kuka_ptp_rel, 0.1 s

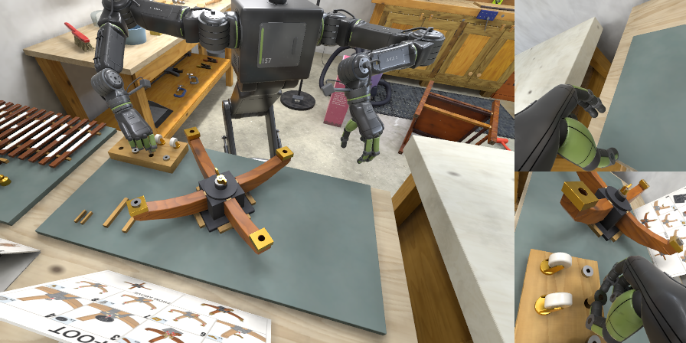R joints 79 121 -105 114 121 -40 -60, 239 -489 833, 0 1 -100, 86 51 0, 6, tips 21 32 107, 18 64 108, 6 43 69, -10 40 61, -21 40 55. L joints 96 32 -95 111 57 -89 95, 501 101 943, 0 0 -100, -97 -26 0, 56, tips 15 -12 125, 24 -82 125, 7 -83 125, -10 -40 66, -21 -39 59. Torso joints 370. Base. Camera 922 -345 1385, -65 24 -72, 28 96 7

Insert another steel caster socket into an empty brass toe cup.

R: PTP_REL {A1 -1.18, A2 -1.41, A3 2.76, A4 0.93, A5 -1.29, A6 0.01, A7 3.77}
R: GRIP(0.0)
R: SET_middle({middle_x 0.0, middle_y 0.0, middle_z -1.1})
R: SET_little({little_x 0.0, little_y 0.6, little_z -1.4})
L: PTP_REL {A1 -0.01, A2 -0.04, A3 0.00, A4 -0.06, A5 0.00, A6 0.00, A7 -0.01}
L: GRIP(55.7)
